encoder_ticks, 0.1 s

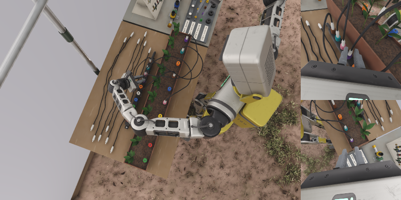R joints 104 69 -86 96 -59 92 -64, 426 -281 310, 1 46 -89, 99 10 6, 24. L joints 79 40 -105 59 -29 77 -110, 485 170 97, -27 -77 -57, -94 34 -1, 19. Torso joints 474. Base. Camera 222 407 1135, 13 -15 -98, -77 -64 0
3234,2828,1072,3143,1374,3094,1325,24,2951,2505,852,2721,1723,2927,796,19,474,0,0,2048

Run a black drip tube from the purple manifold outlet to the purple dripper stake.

3234,2828,1072,3142,1374,3094,1325,24,2968,2517,854,2751,1718,2921,820,19,474,0,0,2048
